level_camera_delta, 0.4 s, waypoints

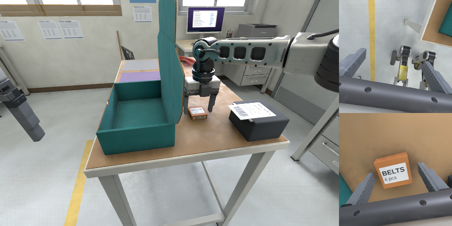R 106 302 445, 0 100 0, 99 0 15, 85. L -297 179 179, 0 100 0, 99 0 15, 110. Base. Head -9 36. Camera 327, 0 58 81, 100 0 0

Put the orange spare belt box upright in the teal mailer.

R500510500500500500500 L500500500 B500500500
